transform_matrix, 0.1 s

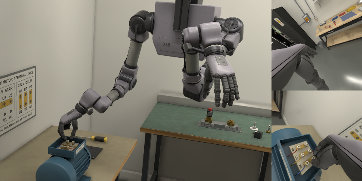R 355 -428 226, -1 0 -100, 63 -78 -1, 14, tips 15 32 125, 22 61 125, 5 61 125, -11 40 66, -27 38 59. L 564 263 599, 0 0 -100, -80 -61 0, 96, tips 15 12 123, 26 -105 124, 5 -106 125, -16 -106 122, -40 -102 103. Base. Camera 1638 436 883, -89 -37 -26, -40 91 7
right matrix: 0.780 0.626 -0.011 0.355 0.626 -0.780 -0.001 -0.428 -0.009 -0.006 -1.000 0.226; gripper: 0.014; thumb: 0.015 0.032 0.125; index: 0.022 0.061 0.125; middle: 0.005 0.061 0.125; ring: -0.011 0.040 0.066; little: -0.027 0.038 0.059
left matrix: 0.605 -0.796 0.001 0.564 -0.796 -0.605 0.000 0.263 0.001 0.000 -1.000 0.599; gripper: 0.096; thumb: 0.015 0.012 0.123; index: 0.026 -0.105 0.124; middle: 0.005 -0.106 0.125; ring: -0.016 -0.106 0.122; little: -0.040 -0.102 0.103
base: 0.000 0.000 0.000

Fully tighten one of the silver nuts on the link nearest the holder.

right matrix: 0.434 0.901 -0.005 0.354 0.901 -0.434 0.002 -0.429 0.000 -0.005 -1.000 0.226; ring: -0.012 0.040 0.067; little: -0.027 0.037 0.059
left matrix: 0.605 -0.796 0.001 0.564 -0.796 -0.605 -0.001 0.263 0.001 -0.001 -1.000 0.599
